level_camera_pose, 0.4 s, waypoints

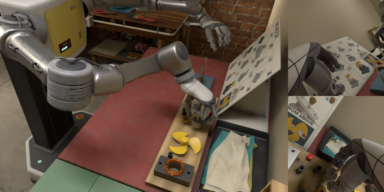R 191 606 639, -4 100 -6, 86 0 -51, 44, tips 14 20 134, 26 81 136, 7 80 135, -11 43 71. L 343 557 1053, 19 69 -70, -33 72 61, 39, tips 14 -23 134, 25 -79 136, 7 -79 135, -11 -80 132. Base. Camera 677, 0 63 78, 100 -1 0
R548652410496600494586500449044t500500500i500500500m500500500r500500500 L586639513519569430467572561039t500500500i500500500m500500500r500500500 B500500500

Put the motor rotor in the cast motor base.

R548655410 L586639513518569430466571562039 B500501500
